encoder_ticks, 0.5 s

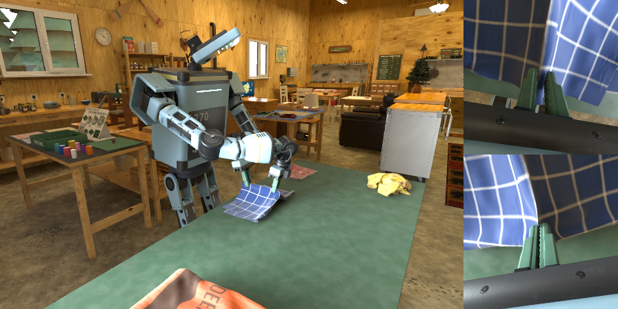R joints 67 -1 -70 56 64 -97 -129, 455 6 877, -23 -1 -97, -4 100 -1, 2. L joints 39 10 -69 112 19 -108 75, 322 -4 877, 29 1 -96, 3 -100 0, 12. Torso joints 520. Base. Camera 989 -977 1374, -59 75 -29, 79 61 -2
2808,2038,1253,2691,2777,940,579,2,2496,2161,1268,3320,2266,821,2904,12,520,0,0,2048

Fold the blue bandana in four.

2771,2004,1236,2583,2753,1021,517,2,2470,2183,1233,3251,2239,923,2899,39,520,0,0,2048
